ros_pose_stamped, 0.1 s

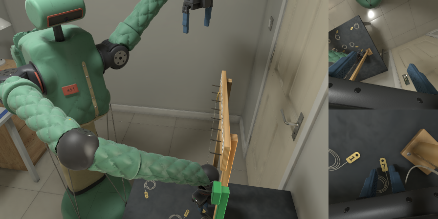R 804 174 35, 0 0 -100, 3 100 0, 26. L 520 379 704, 0 0 -100, 0 100 0, 110. Camera 1158 -360 1013, -60 54 -59, 67 74 -1
right_pose: {position: {x: 0.8038, y: 0.1741, z: 0.0345}, orientation: {x: -0.015, y: -1.000, z: 0.000, w: 0.001}}
right_gripper: {position: 0.0258}
left_pose: {position: {x: 0.5197, y: 0.3793, z: 0.7038}, orientation: {x: 0.001, y: -1.000, z: 0.001, w: 0.001}}
left_gripper: {position: 0.1100}

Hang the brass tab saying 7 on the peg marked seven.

right_pose: {position: {x: 0.8035, y: 0.1763, z: 0.0206}, orientation: {x: -0.014, y: -1.000, z: -0.001, w: 0.000}}
left_pose: {position: {x: 0.5196, y: 0.3790, z: 0.7040}, orientation: {x: 0.001, y: -1.000, z: 0.000, w: 0.000}}
